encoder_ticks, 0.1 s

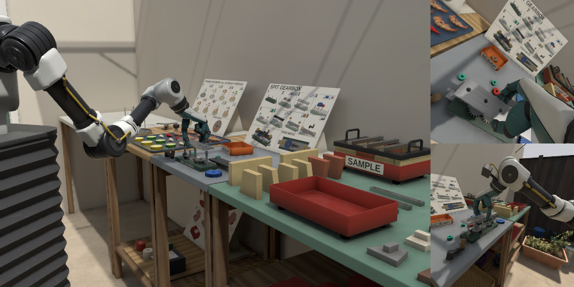R joints 30 11 89 -10 -86 32, 565 -366 86, 0 0 -100, 80 -60 0, 39, tips 15 18 124, 24 72 126, 6 73 125, -10 43 56, -22 41 51. Torso joints 377. Base. Camera -783 -1009 386, 90 38 -20, 38 -92 -1
2390,2179,3056,1936,1067,2414,39,15,18,124,24,72,126,6,73,125,-10,43,56,-22,41,51,377,0,0,2048

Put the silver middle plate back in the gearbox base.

2388,2179,3054,1935,1069,2417,24,17,36,121,23,62,124,6,64,123,-10,43,56,-21,41,52,377,0,0,2048
